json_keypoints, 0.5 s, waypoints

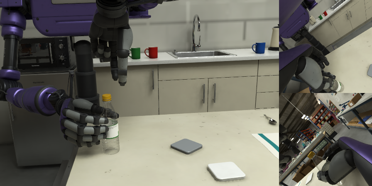R 787 168 126, 39 91 -11, 92 -39 0, 56, tips 27 38 218, 37 120 219, 7 121 219, -22 119 213, -48 120 191. L 773 227 280, -1 0 -100, 99 11 -1, 62, tips 26 -38 218, 41 -126 219, 11 -126 219, -17 -71 116, -37 -68 104. Camera 1723 238 454, -97 5 -24, 6 100 -4
{"right": {"points": [739.8, 58.7, 138.8, 751.6, 183.4, 125.8, 821.7, 153.5, 126.0], "thumb": [27.3, 38.0, 217.6], "index": [36.7, 120.3, 219.4], "middle": [7.3, 120.5, 219.2], "ring": [-21.7, 119.0, 213.4], "little": [-48.4, 120.3, 191.2]}, "left": {"points": [774.6, 227.8, 400.1, 813.9, 231.9, 279.6, 732.2, 222.6, 280.7], "thumb": [26.3, -37.9, 217.8], "index": [41.3, -126.2, 219.2], "middle": [10.6, -126.4, 219.1], "ring": [-17.0, -70.7, 115.9], "little": [-37.1, -67.9, 104.1]}}

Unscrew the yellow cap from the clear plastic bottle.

{"right": {"points": [740.2, 58.7, 138.7, 759.7, 180.1, 125.7, 814.5, 156.7, 125.8], "thumb": [27.3, 60.0, 212.6], "index": [36.7, 108.3, 216.4], "middle": [7.3, 113.5, 217.2], "ring": [-21.7, 115.5, 212.1], "little": [-48.4, 118.3, 191.2]}, "left": {"points": [787.4, 181.2, 393.6, 827.0, 174.4, 273.3, 746.5, 190.2, 273.9], "thumb": [26.4, -37.9, 217.9], "index": [41.0, -126.3, 219.4], "middle": [10.6, -126.6, 219.2], "ring": [-17.1, -70.8, 116.1], "little": [-36.7, -67.9, 104.1]}}
